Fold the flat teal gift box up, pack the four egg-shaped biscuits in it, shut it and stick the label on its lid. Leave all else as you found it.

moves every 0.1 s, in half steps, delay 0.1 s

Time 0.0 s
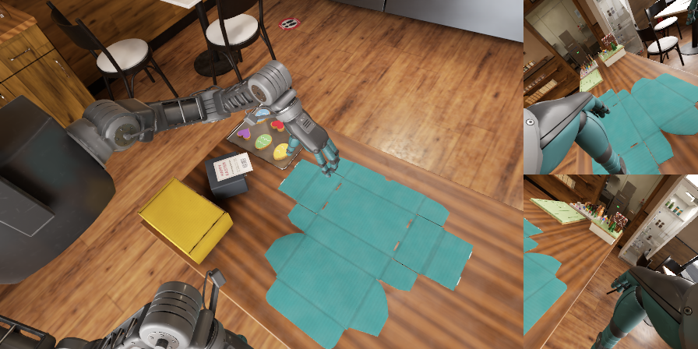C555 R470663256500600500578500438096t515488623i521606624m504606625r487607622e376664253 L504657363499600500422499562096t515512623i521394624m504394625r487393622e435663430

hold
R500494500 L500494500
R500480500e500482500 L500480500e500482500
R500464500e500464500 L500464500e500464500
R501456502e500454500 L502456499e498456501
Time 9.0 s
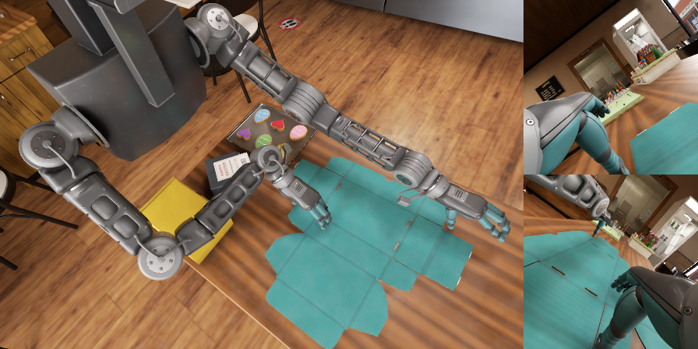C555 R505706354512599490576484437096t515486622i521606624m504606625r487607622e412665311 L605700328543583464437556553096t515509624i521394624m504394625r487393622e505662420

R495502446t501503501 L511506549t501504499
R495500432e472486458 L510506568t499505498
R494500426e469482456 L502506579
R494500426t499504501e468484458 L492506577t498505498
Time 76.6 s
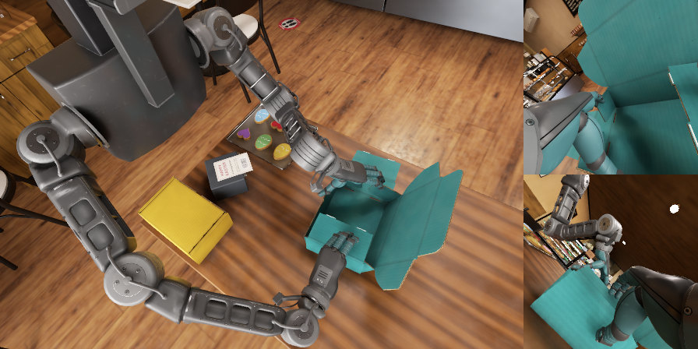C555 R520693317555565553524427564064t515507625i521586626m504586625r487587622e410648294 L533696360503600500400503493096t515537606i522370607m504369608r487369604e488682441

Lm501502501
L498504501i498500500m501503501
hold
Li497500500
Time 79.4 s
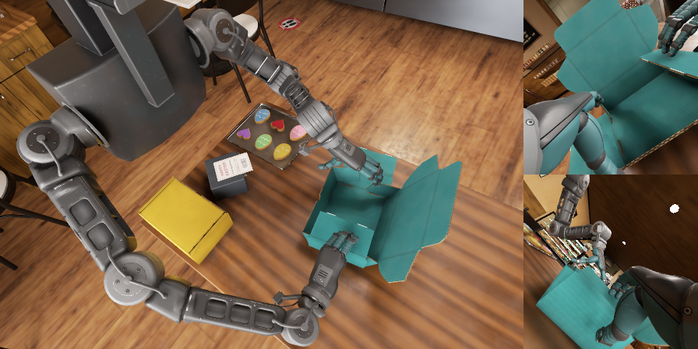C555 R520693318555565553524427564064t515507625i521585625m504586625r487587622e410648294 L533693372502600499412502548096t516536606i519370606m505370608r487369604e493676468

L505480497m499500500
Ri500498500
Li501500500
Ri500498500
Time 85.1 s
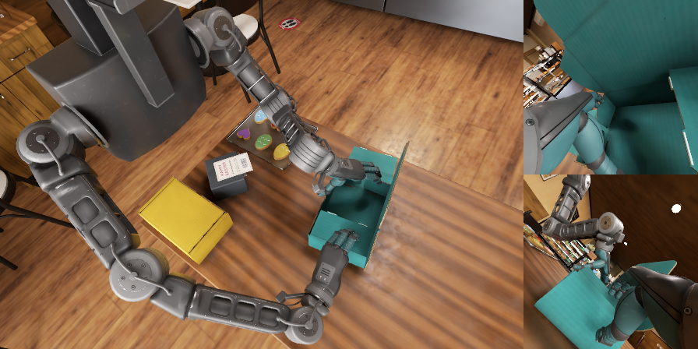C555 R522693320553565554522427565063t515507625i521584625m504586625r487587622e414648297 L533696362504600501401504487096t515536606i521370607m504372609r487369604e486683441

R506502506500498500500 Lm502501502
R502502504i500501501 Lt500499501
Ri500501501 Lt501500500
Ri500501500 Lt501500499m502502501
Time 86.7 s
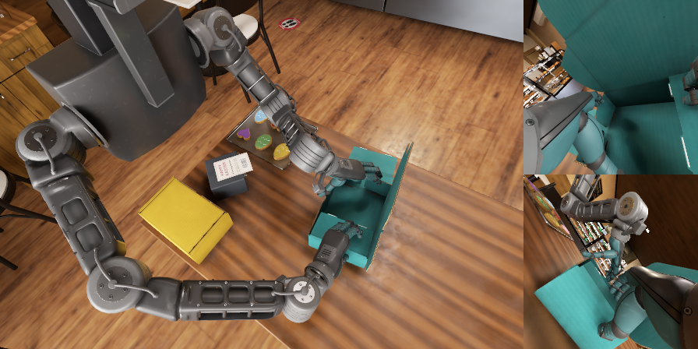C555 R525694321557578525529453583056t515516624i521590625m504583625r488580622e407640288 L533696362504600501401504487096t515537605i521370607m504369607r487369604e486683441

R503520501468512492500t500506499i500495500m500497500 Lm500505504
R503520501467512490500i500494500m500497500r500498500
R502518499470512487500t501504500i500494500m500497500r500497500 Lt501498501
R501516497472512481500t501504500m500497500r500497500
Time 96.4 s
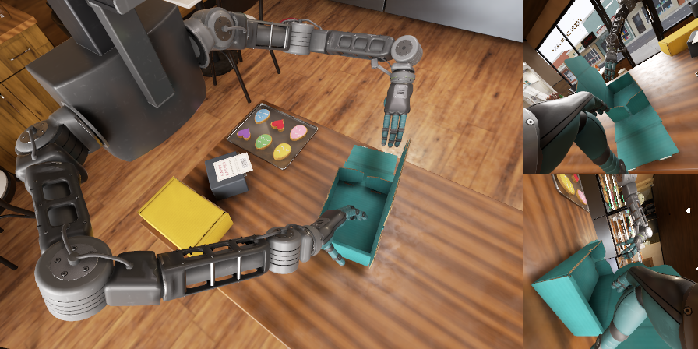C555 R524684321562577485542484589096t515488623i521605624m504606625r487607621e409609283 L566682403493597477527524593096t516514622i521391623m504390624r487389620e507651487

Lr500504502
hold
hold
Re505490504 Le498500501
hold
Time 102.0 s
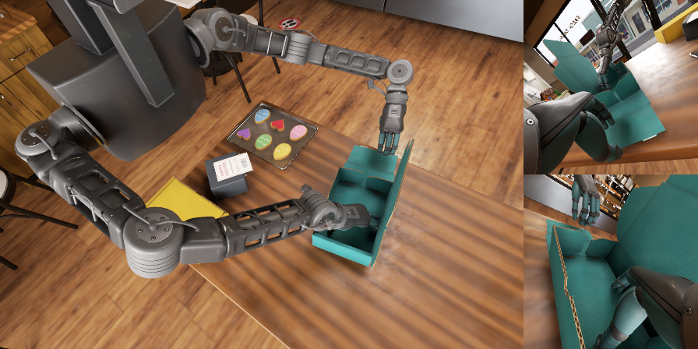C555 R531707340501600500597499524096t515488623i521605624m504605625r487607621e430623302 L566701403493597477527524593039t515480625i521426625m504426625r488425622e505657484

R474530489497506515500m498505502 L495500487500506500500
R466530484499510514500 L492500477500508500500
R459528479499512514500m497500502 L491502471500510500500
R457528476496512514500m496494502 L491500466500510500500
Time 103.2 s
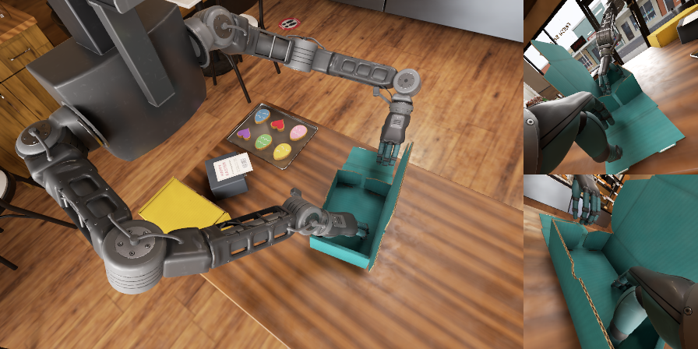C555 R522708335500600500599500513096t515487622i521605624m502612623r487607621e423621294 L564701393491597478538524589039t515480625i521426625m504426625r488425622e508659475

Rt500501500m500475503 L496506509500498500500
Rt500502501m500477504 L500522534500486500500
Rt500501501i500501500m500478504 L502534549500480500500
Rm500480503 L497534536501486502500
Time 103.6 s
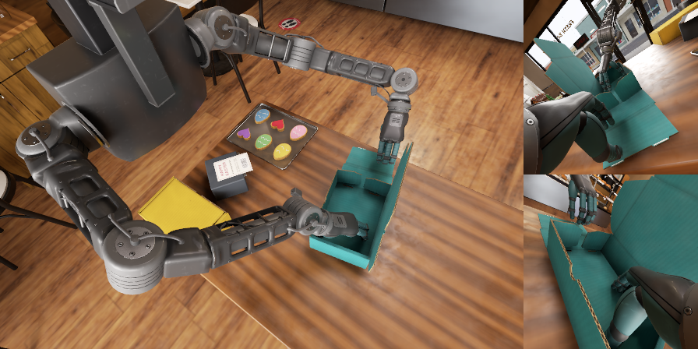C555 R523707334501600500599499513096t515488623i521605624m503604624r487607621e423621294 L565704399493597477530524592039t515480625i521426625m504426625r488425622e505659480

Rm501482503 L492524507
L490512485
Rm501484503 L483514482
L480514479498500501500
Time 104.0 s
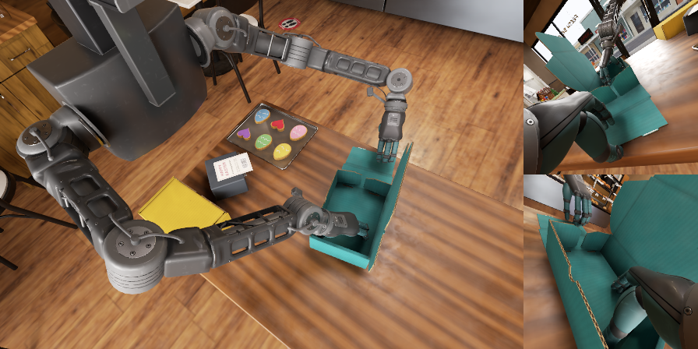C555 R523707334501600500599499512096t515488623i521604625m503603625r487607621e423621294 L565706399494597478528523593040t516482625i521426625m504426625r488425622e504660481

Rm501486503 L479514482t499499500
Rm501487503 Lt499498500
L485512494497500504500
Rm501488503 L488510500489500506500
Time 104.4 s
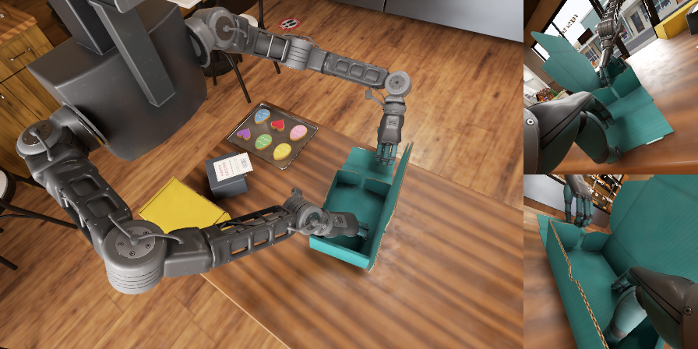C555 R523707334501600500599499512096t515488623i521604625m504603625r487607621e423621294 L564706397494597477528524593041t514482624i521426625m504426625r488425622e504660480

Rm501488503 L492506502482500510500t501497499
Rm500489503 L493504504479502512500
Rm500489503 L492500502479502512500t502497500
Rm500490503 L493496504477500512500
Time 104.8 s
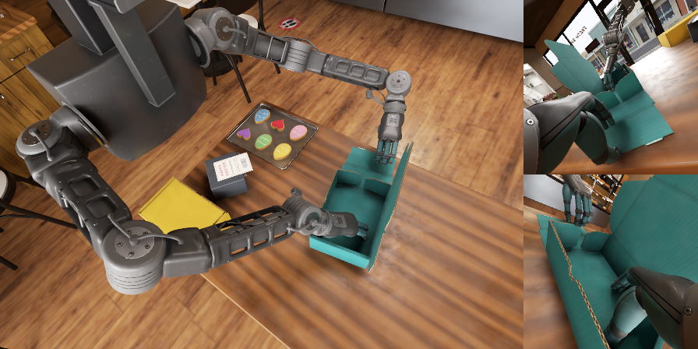C555 R523707334501600500599499512096t515488623i521604625m504604626r487607621e423621294 L564705397488593465527537589041t513482624i521426625m504426625r488425622e503663479

L493494504477500512500t503496500
L496492505477500512500t504495500
Rm501490503 L496490505477502512500t504494500
Rm501491503 L496490502477500512500t504493499
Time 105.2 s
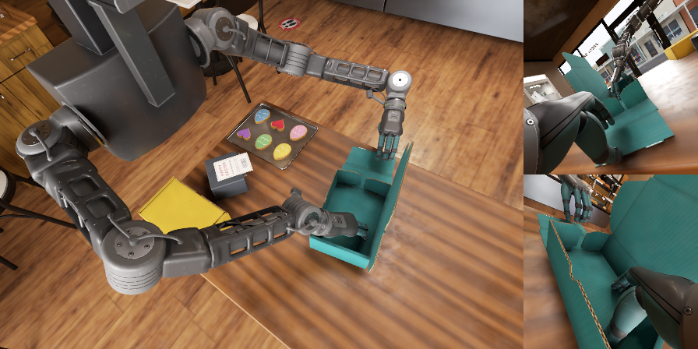C555 R522707334501600500599499512096t515488623i521604625m504604626r487607621e423621294 L564702398480585451523552582043t514484625i521426625m504426625r488425622e502665477

L496490500481500511500t503492499
Rm500492503 L491486496488500507500t503491499
L488482491t503490499
L486480487t503489499
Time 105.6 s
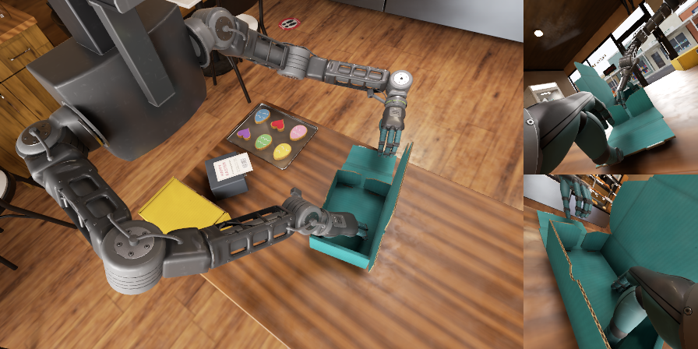C555 R523707334501600500599499512096t515488623i521604625m504604626r487607621e423621294 L564699398477580444520560577044t514485625i521426625m504426625r488425622e502666476

Rm501493502 L486478483t504488499e502496508
Rm501494502 L483478477t504487499
L481478474t504486498
Rm501495502 L476478468t503485498
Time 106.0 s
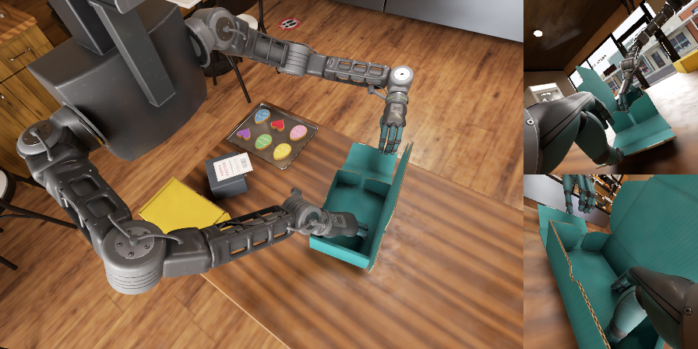C555 R523707334501600500599499512096t515488623i521604625m504604626r487607621e423621294 L563693396477580445520560578044t515485625i521426625m504426625r488425622e502664478

L473484463t503484498
Rm501496502 L472494461t503485498
Rm501497502 L476504470
L492508502t500499501
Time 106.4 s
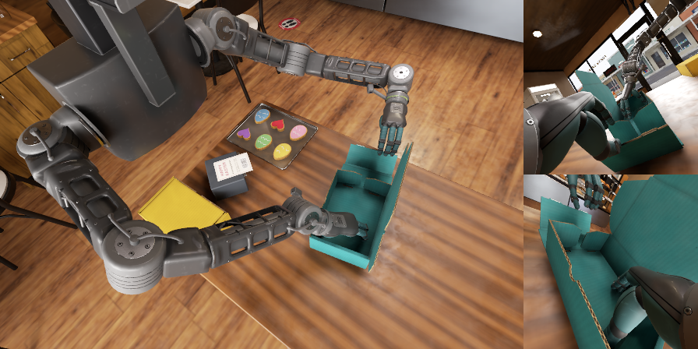C555 R522707334501600500599499512096t515488623i521604625m505605625r487607621e423621294 L560689390477580444520560577025t518466621i521426625m504426625r488425622e502665477

Rm500496503 L510514535496500502500t499506502
L518532549493500504500t499509503
L517548548488502507500t499509502
L517554543486502508500t499508501
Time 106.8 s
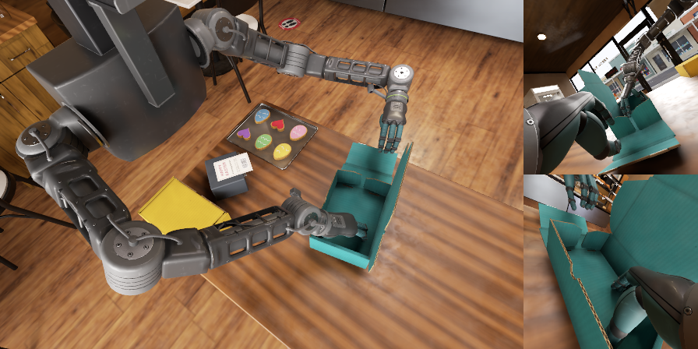C555 R522707334501600500599499512096t515488623i521604625m505607625r487607621e423621294 L563694398474576440519564574033t516474624i521426625m504426625r488425622e502665476

L517546539488500507500t499506500
L509528525t499504500
hold
hold
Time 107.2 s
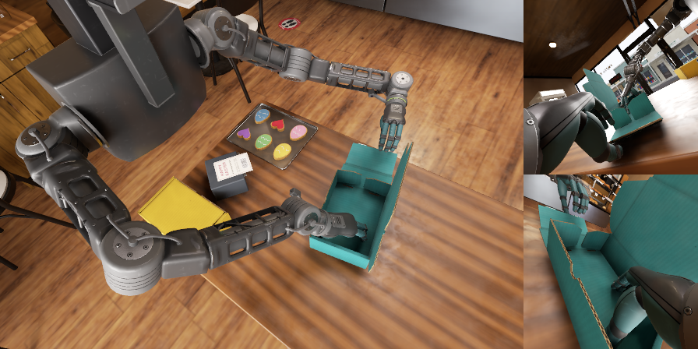C555 R522707334501600500599499512096t515488623i521604625m505607625r487607621e423621294 L566700403472572436517569570039t515480625i521426625m504426625r488425622e503666472

Rm499495502 L498502501
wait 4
L496502500
hold
L496504502
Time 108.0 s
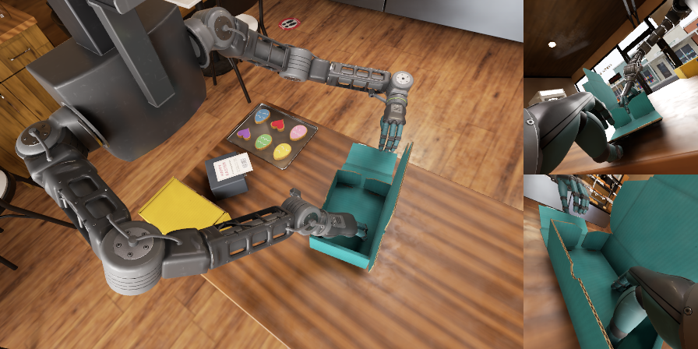C555 R522707334501600500599499512096t515488623i521604625m504606625r487607621e423621294 L566700403472572436517569571039t515480625i521426625m504426625r488425622e503666472

hold
Rm500495503 L496502502
Lt500497500i500503500m500502500r500503500
L486502517502502492500t500494500i500505500m500504500r500505500
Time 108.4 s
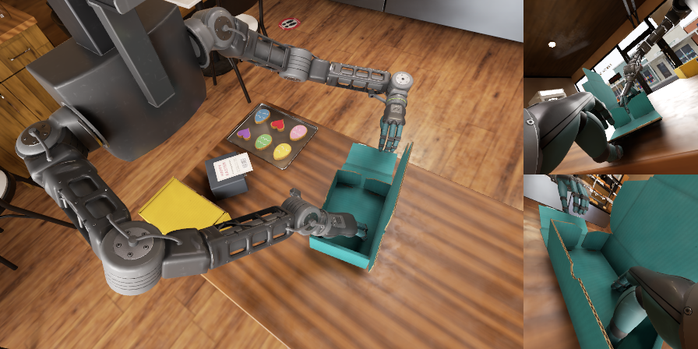C555 R522707334501600500599499512096t515488623i521604625m504607625r487607621e423621294 L566701403472572436517569571038t515480625i521427625m504427625r488426622e503666472

L474504535506504481500i500505500m500504500r500505500
Rm499495503 L466510521507504483500t500495500i500505500m500504500r500505500
L469518485t500496500i500505500m500504500r500505500e482508517
L473522455501502497500m500504500
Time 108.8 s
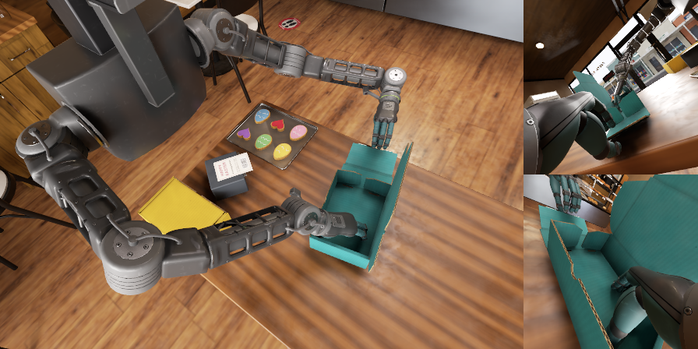C555 R522707334501600500599499512096t515488623i521604625m504607625r487607621e423621294 L561703405479577439525564572025t515473625i521433625m504432625r488433622e499667479

L473522451t500495499i500503499m500501500
L479516466500500500500t500499500i500501500m500501500
Lt500496499i500503500
Lt501491497i500506498m500503499
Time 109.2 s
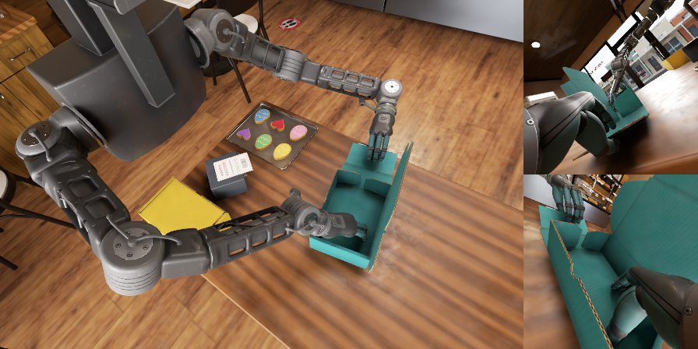C555 R522707334501600500599499512096t515488623i521604625m504607626r487607621e423621294 L557705397479577440526564572019t516469624i521436625m504434625r488434622e497669477

L496504502t499503500i500499500m500501500
hold
Lt499506502
Rm499495502 Lt500499501i500503500m500504500r500505500
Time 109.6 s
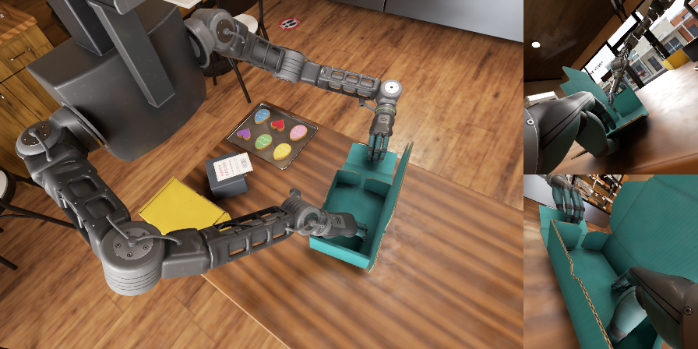C555 R522707334501600500599499512096t515488623i521604625m504606626r487607621e423621294 L557706397479577440526564572018t515468623i521436625m504435625r488434622e497669477

hold
Lt500498500i500504500m500504500r500506500
Lt500497500i500504500m500504500r500506500
Rm500495502 Li500504500m500504500r500506500
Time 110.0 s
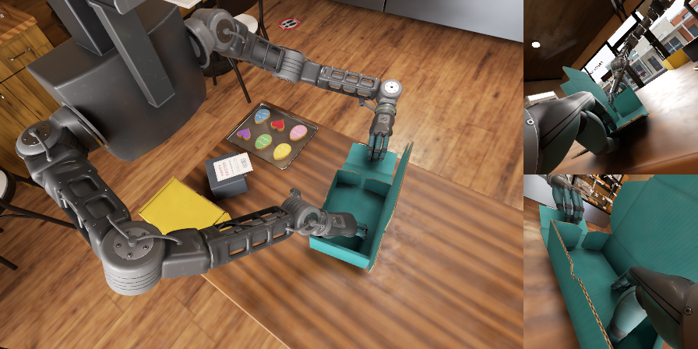C555 R522707334501600500599499512096t515488623i521604625m504606625r487607621e423621294 L557706398479577440526564572011t516466624i521440625m504440625r488441622e497669477

Lt499497500i500504500m500504500r500506500
Lt499497500i500504500m500504500r500506500
Lt500502500i500504500m500504500r500500499
Li500505500m499500500
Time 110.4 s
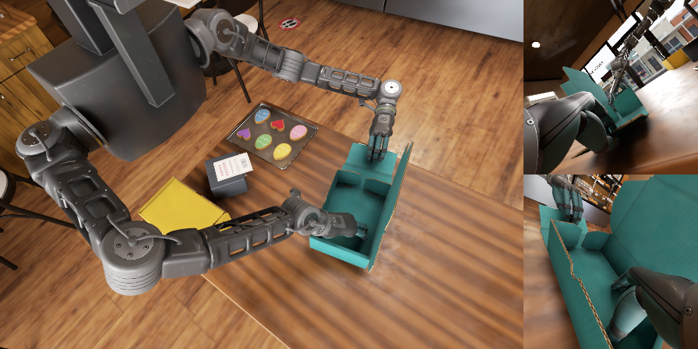C555 R522707334501600500599499512096t515488623i521604625m504607625r487607621e423621294 L557706397479577439526564572005t515465624i521445626m504444625r487445623e497669477

Lt501491497i500504498m500502499r500503498
Lt502474491i499511495m500505497
Lt504464482i498518490m501510495r501504498
Lt504467483i498521489m501512494r501506497
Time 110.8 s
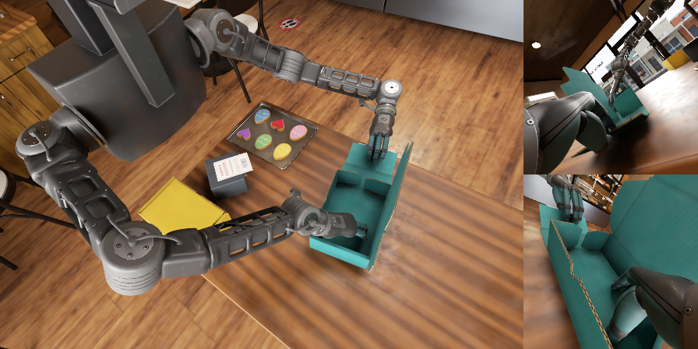C555 R522707334501600500599499512096t515488623i521604625m504607625r487607621e423621294 L557705397479576439526564572000t515460623i522446625m504444625r487445622e497669477

Lr501507497
Rm499495503 Lr501506498
hold
L496496502
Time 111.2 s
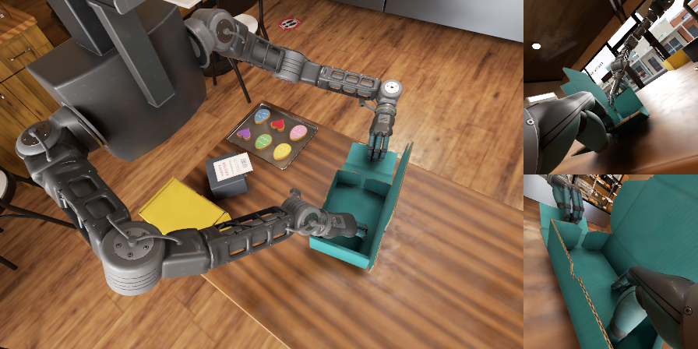C555 R522707334501600500599499512096t515488623i521604625m504607625r487607621e423621294 L557705397479576439526565571000t516459623i521446625m504445625r488445621e497669477

L494472497
L489446488504500500500
Rm499494503 L486434478510500497500r501507497
L482436471518498495500
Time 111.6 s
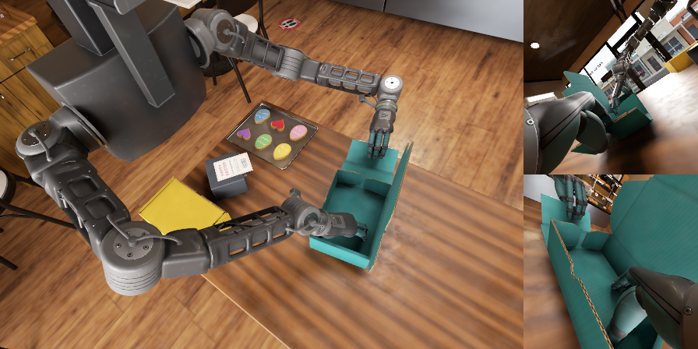C555 R522707334501600500599499512096t515488623i521604625m504607625r487607621e423621294 L556696394479579442527562574000t515459623i521448624m504446625r488445622e497668480

L481450469526498493500e517468527
L483462473533498489500
L485468472535500490500t505470484r501509496
L484470470535500490500
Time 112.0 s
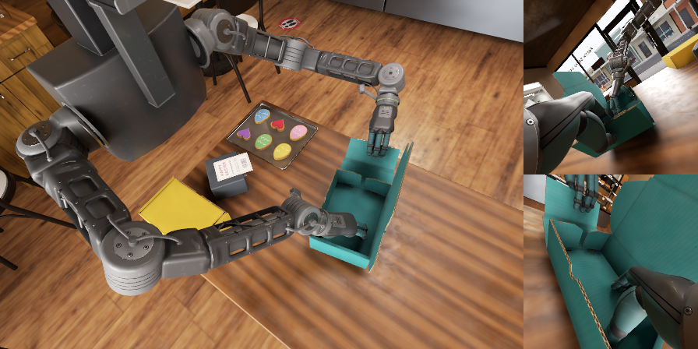C555 R522707334501600500599499512096t515488623i521604625m504606625r487607621e423621294 L553688388486591460531542585000t515459623i521448624m504446625r488444622e502661484

L483474468535498490500
L482478467534498488500
L481480465534498488500
Rm500495503 L481484465534498488500
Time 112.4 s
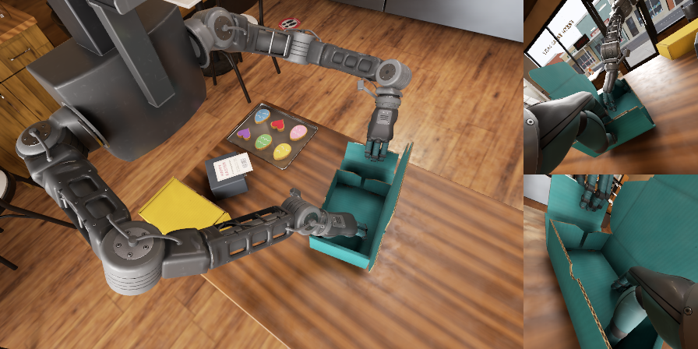C555 R522707334501600500599499512096t515488623i521604625m504606625r487607621e423621294 L550684382495599485534516593000t515459623i521448624m504446625r488444622e509654480

L481488465535498490500i498518491
L480490463535498490500
L479492461535498490500
L476494461531498490500
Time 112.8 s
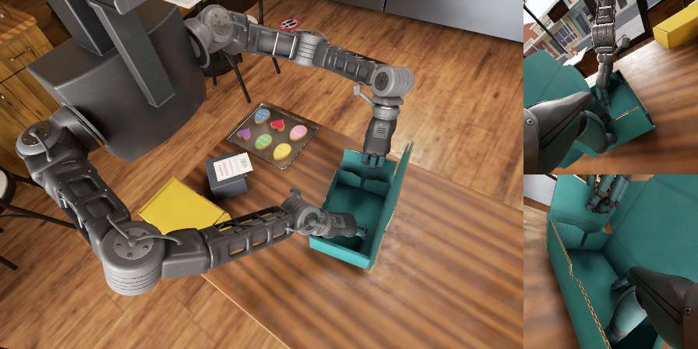C555 R522707334501600500599499512096t515488623i521604625m504606625r487607621e423621294 L547681375504599511534489593000t515460623i522449624m504446625r488444622e515652469

L472498449519498494500
L471502447508498498500
Rm500495502 L480502468
L491502491
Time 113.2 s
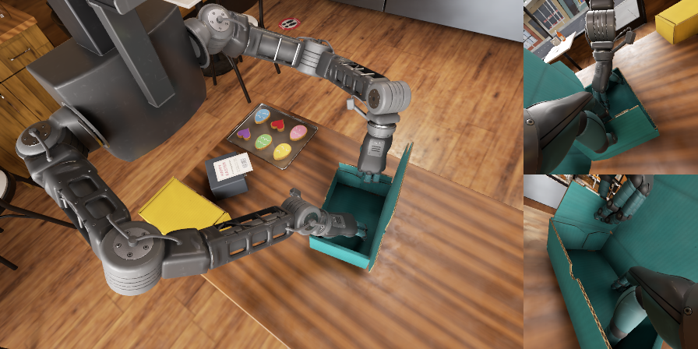C555 R522707334501600500599499512096t515488623i521604625m504606626r487607621e423621294 L542681367507598520533479592000t515460623i522449624m504446625r488444622e517652458

Li497517491r501510495
L495500498
hold
hold
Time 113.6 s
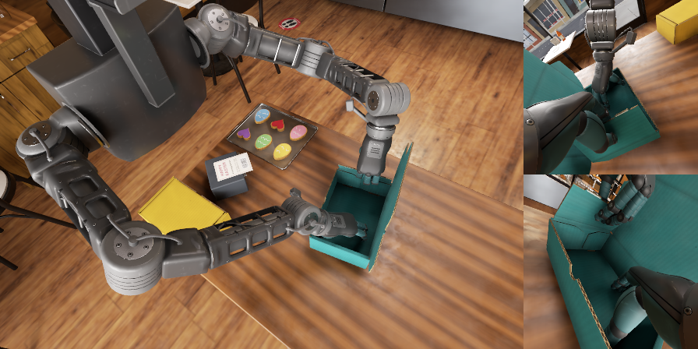C555 R522707334501600500599499512096t515488623i521604625m504606625r487607621e423621294 L542681367507598520533479592000t515460623i522448624m504446625r487444622e517652458

Lt504479491i498511494m500507496r501507497
Rm500496502 Lt501495498i499503499m500502499r500502499
Lt500501500i500498500m500498500r500499500
Lt500503500i501496500m500496500r500496500
Rm500495503 Lt500505500i501492500m500493500r500495500
Lt501520500i501479500m500486500r500483500
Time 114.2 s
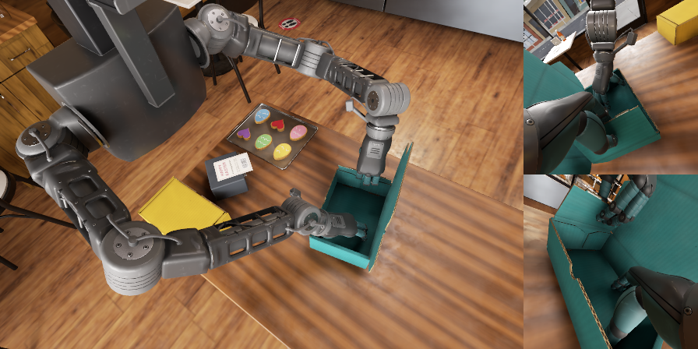C555 R522708334501600500599499512096t515488623i521604625m504607625r487607621e423621294 L542681366507598520533479592004t514463623i522445624m504443625r487441622e517652458

Lt501528500i500478501m500483500
Lt502526499i499483501m500484501
Lt501518498m500490500r500492500
Rm499495503 Lm500495500
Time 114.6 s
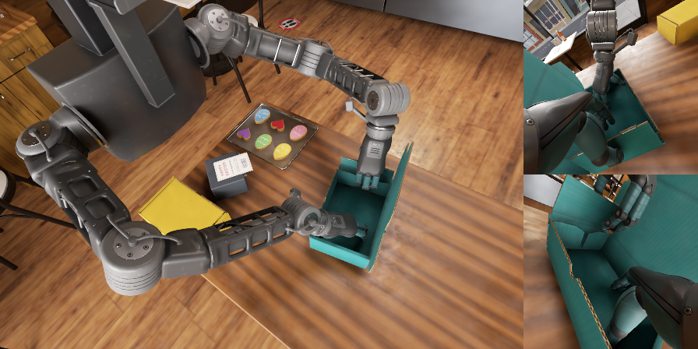C555 R522707334501600500599499512096t515488623i521604625m504607625r487607621e423621294 L542681366507598519532479592055t516493623i522422625m504424625r487425622e517652458

L500498504496500502500t502503500
L505488513482500505500t502496500
L509478520469500510500t500493501
L513474525464500513500t499492501
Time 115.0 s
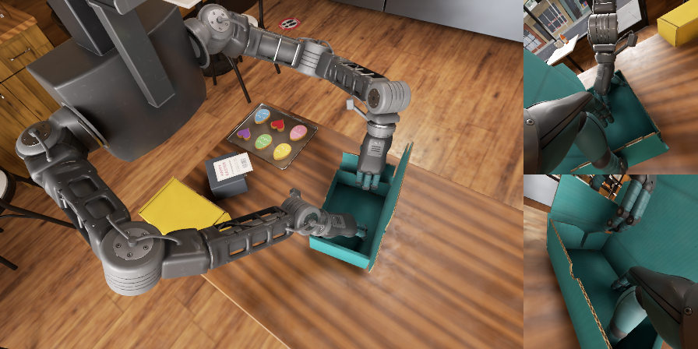C555 R522707334501600500599499512096t515488623i521604625m504607625r487607621e423621294 L543679367504599511533488594060t517496623i521421626m504421625r487420622e516653464

L513476525462502514500t498492502
L516482534462502514500
L519490547464500513500t499496501
L520494553464500513500
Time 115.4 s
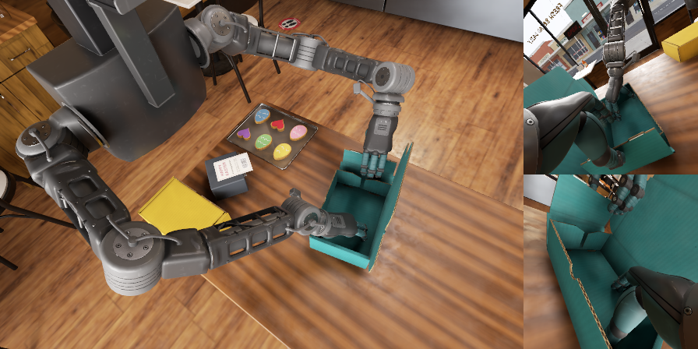C555 R522707334501600500599499512096t515488623i521604625m504607625r487607621e423621294 L546674372494598484533517593052t515488625i521421626m504421625r487420622e511655475

L520494553464500513500
Rm500495502 L521498550464500513500t500499500
L521500550464500513500
L521504550464500513500t500499500
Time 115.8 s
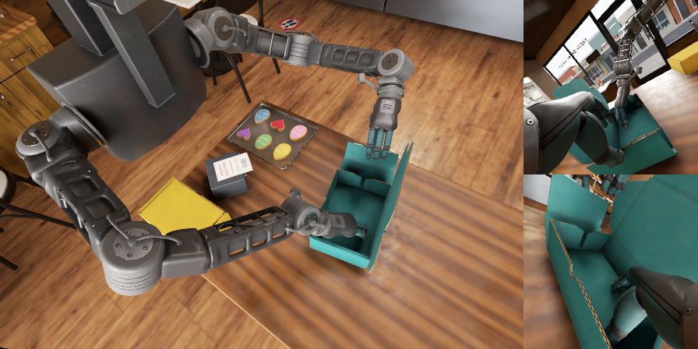C555 R522707334501600500599499512096t515488623i521604625m504606625r487607621e423621294 L551673382486590458530544584051t515487625i521421626m504421625r487420622e504659482

L519506551464500513500
L519508551464500513500
L518508545468500513500
L510506526481502508500
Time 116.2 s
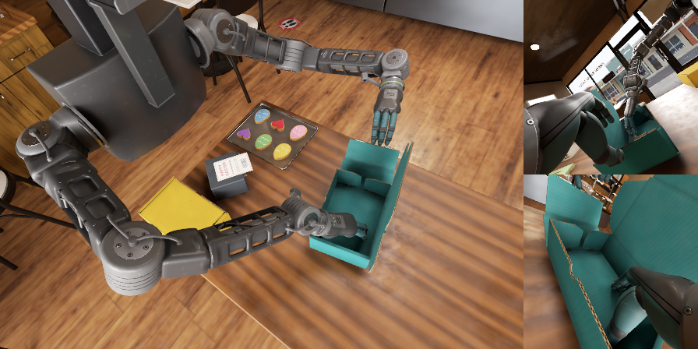C555 R522707334501600500599499512096t515488623i521604625m504607625r487607621e423621294 L555673391478573436525568569050t515486625i521421626m504421625r487420622e498666482

hold
L498502501500500500500
hold
hold
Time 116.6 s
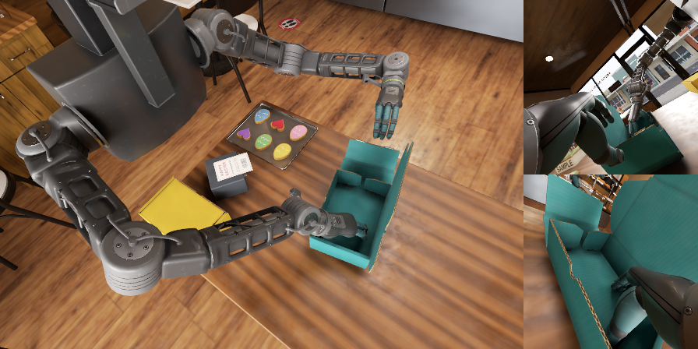C555 R522707334501600500599499512096t515488623i521604625m504607625r487607621e423621294 L556673393476569432523572565050t515486625i521421626m504421625r487420622e498666481

L504530511t500507500i500493500m500492500r500493500
L510560522
L509578525e498506492
Rm499495503 L505576513501502502500
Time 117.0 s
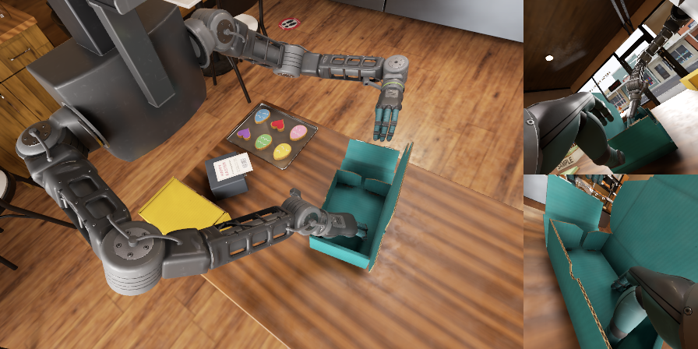C555 R522707334501600500599499512096t515488623i521604625m504607625r487607621e423621294 L558681396476569432523572565062t515492625i521415626m504414625r487414622e498668480

L494566476496506502500
Rm500494503 L480554434494510501500
L470534416493508499500i499500500r500499500
Rm500495503 L470514425493504495500
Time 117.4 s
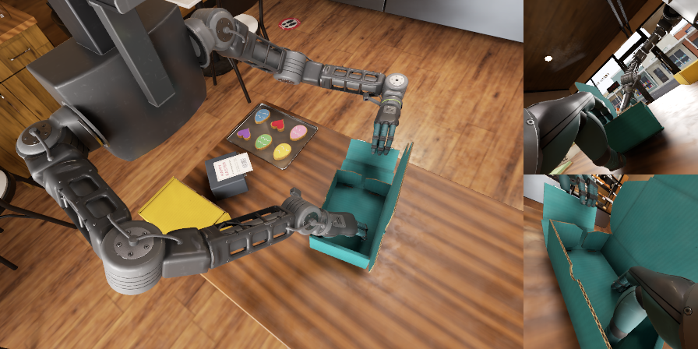C555 R522707334501600500599499512096t515488623i521604625m504606625r487607621e423621294 L556693388472567431526575561065t515493625i521414626m504413625r487413622e498671470

L475504441492500490500
L476502447493500488500
L477500453494500485500
L480498459493500483500
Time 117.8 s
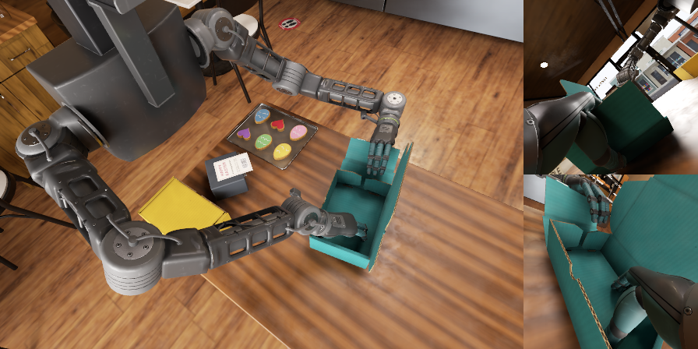C555 R522707334501600500599499512096t515488623i521604625m504606625r487607621e423621294 L551694375476565428532576557066t515494625i521414626m504413625r487413622e496675465

L479498461495498482500t499496500e491508496
L476500461498498483500t498491500
Rm501497502 L477506471496500489500t496486500
Rm501499502 L481512478t494483500
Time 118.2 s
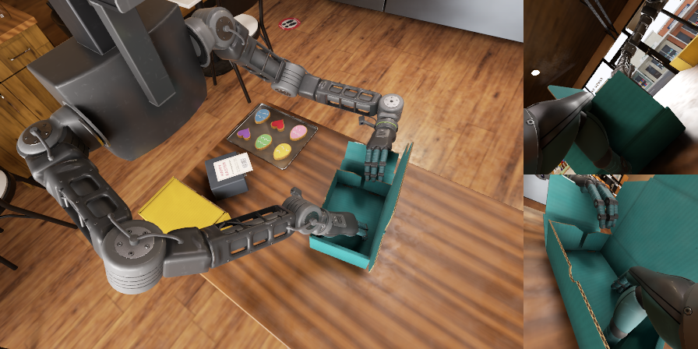C555 R523707335501600500599499512096t515488623i521604625m503603626r487607621e423621294 L550691370485567428540571558076t521504624i521414626m504413625r487413622e496675466

L482516485493500499500t492481500
Rm502500502 L482516485t491478499
Rm502500502 Lt490477499
Rm502501502 L483514486t489479499i500496500m500496500r500496500
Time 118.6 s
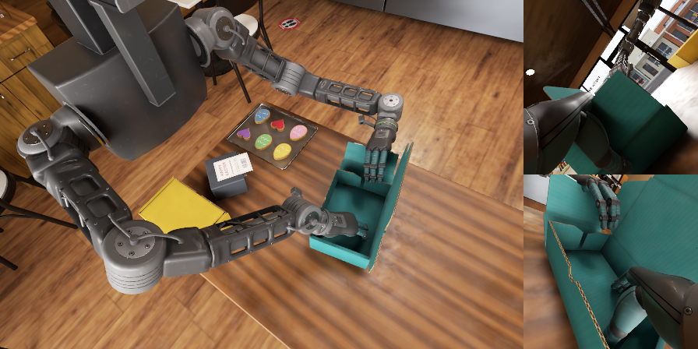C555 R523707334501600500599499512096t515488623i521604625m503604626r487607621e423621294 L550691369486569429541570559075t520503624i521414626m504413625r487413622e496674466

L490502499t488479499
Rm502502501 L500488516t488478499
L505478527t490478499
L509474534
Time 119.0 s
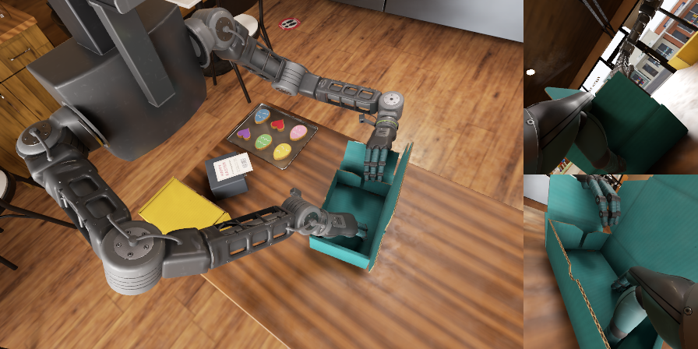C555 R522707334501600500599499512096t515488623i521604625m506608625r487607621e423621294 L550689371485567428541571558065t509490624i521410626m504409625r487409622e496674467

Rm499498502 L515470535t500494500
Rt501499500 L515470535t502501500
Rm499497503 L514462533t504506501
L512454530t506512501
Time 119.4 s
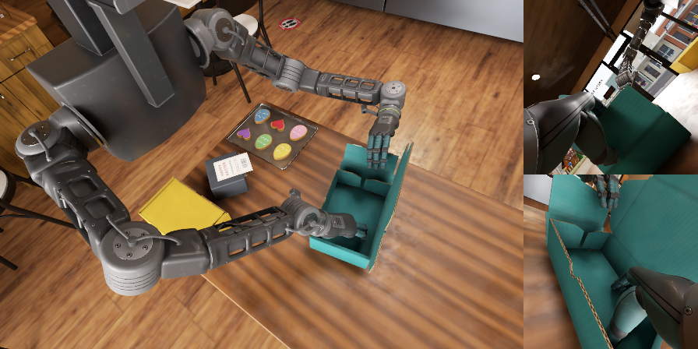C555 R522708334501600500599499512096t515488623i521604625m505608625r487607621e423621294 L553683378486565426541572556058t509482623i521410626m504409625r487409622e497672471

L512448530t505513501
Rm499497503 L511450528
Rm499497502 L506468519t502505500
Rm499497502 Lt501502500
